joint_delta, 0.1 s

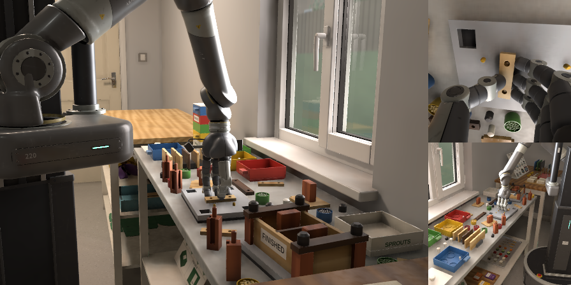R joints -85 46 17 106 -42 42 -44, 11 509 811, 10 -4 -99, -91 40 -11, 11, tips 0 -2 169, 30 32 178, 0 32 178, -30 32 178. Torso joints 778. Base. Camera 922 -228 1176, -77 61 -18, 61 79 0

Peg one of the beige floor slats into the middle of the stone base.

R499500499500500500501510t500500501i500509500m500510500r500510500 B500500500
